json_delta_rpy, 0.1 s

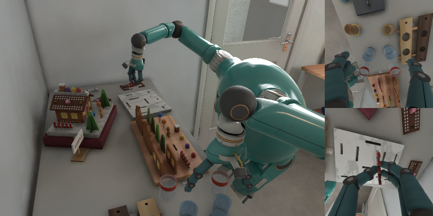R 532 -303 125, 9 -14 -99, 53 -83 16, 1, tips 0 -9 145, 12 9 146, -12 9 146. L 377 492 194, 1 0 -100, 100 -7 1, 126, tips 0 75 145, 12 -74 147, -12 -74 147. Base. Camera 593 865 652, -16 -85 -51, -99 17 3

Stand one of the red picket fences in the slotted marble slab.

{"right": {"position": {"x": 7.0, "y": -20.0, "z": -7.5}, "rotation": {"roll": -0.1, "pitch": -0.1, "yaw": -3.0}, "grip": 0.00}}
